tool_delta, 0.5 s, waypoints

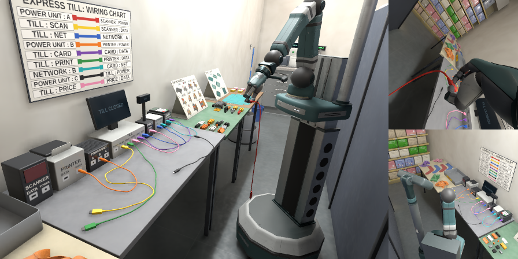R 238 247 983, -29 96 -3, -58 -20 -79, 0, tips 20 34 106, 19 55 108, 7 45 62. Base. Camera 1343, 2 36 93, 100 -5 0

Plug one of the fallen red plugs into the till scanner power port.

R491509457500500500499t502513493i503485490m500500500 B500500500
